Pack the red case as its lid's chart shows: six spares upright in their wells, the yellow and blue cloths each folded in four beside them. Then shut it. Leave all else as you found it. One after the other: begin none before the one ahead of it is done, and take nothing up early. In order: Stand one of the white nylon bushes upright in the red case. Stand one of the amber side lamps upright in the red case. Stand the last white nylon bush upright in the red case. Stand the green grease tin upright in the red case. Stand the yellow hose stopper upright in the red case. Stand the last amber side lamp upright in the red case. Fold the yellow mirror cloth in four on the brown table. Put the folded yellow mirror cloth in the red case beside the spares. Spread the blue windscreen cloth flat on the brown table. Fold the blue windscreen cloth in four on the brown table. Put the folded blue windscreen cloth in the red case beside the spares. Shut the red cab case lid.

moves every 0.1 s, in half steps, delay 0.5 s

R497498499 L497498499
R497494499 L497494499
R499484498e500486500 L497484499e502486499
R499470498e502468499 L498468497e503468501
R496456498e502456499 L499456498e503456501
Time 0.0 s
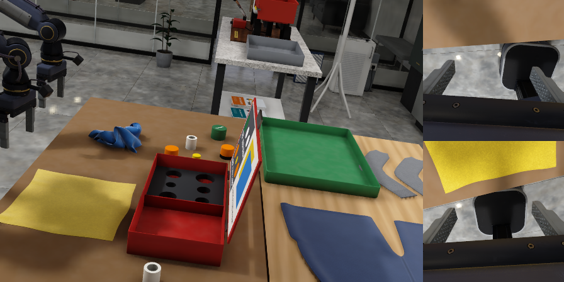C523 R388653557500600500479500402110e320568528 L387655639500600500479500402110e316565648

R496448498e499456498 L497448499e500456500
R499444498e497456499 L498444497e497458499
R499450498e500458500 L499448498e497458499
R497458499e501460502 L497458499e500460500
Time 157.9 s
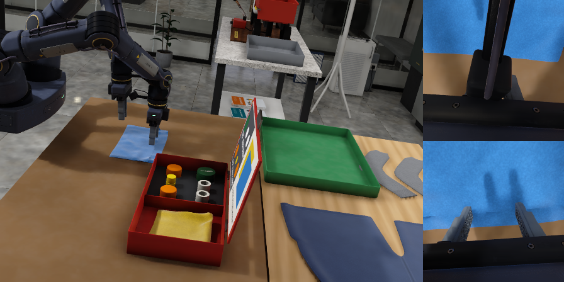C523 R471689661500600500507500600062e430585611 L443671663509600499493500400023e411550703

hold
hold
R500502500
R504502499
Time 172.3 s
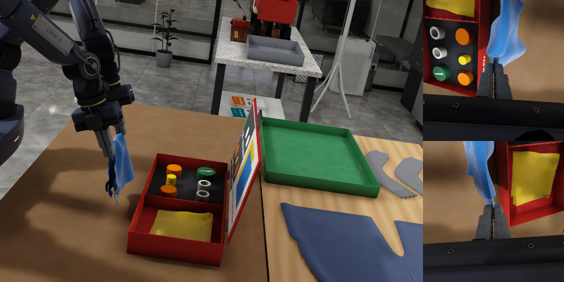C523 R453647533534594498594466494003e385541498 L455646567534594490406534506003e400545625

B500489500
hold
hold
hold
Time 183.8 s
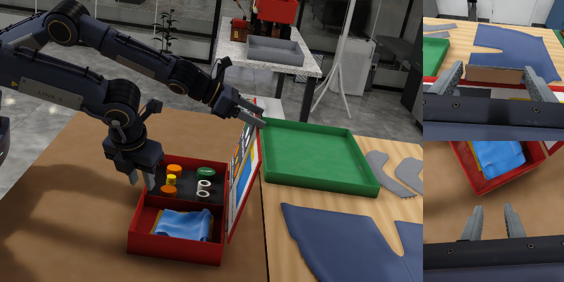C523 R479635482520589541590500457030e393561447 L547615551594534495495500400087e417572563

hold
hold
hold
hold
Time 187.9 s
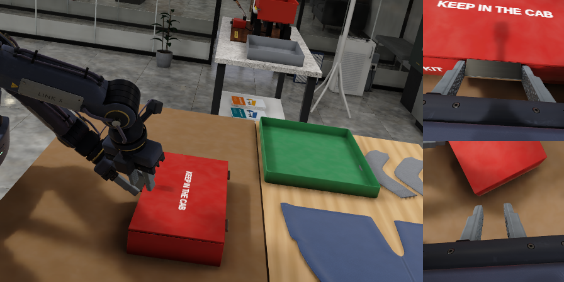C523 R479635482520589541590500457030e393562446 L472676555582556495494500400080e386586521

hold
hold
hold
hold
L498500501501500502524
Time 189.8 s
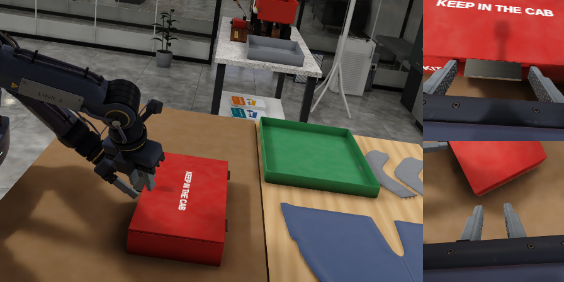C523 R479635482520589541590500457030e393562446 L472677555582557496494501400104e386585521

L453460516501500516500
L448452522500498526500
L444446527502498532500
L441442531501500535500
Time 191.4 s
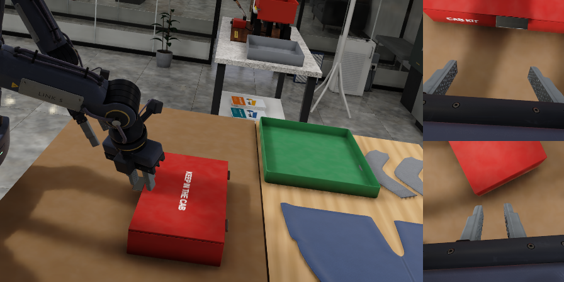C523 R479635482520589541590500457030e393562446 L442649567550587498495500400104e370533576

hold
hold
hold
hold
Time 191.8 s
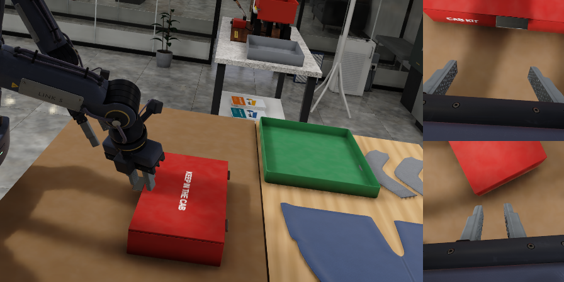C523 R479635482520589541590500457030e393562446 L442649567550587498495500400104e370533576

hold
hold
hold
hold
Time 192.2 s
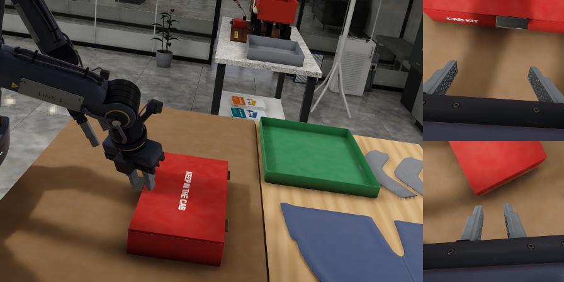C523 R479635482520589541590500457030e393562446 L442649567550587498495500400104e370533575

done
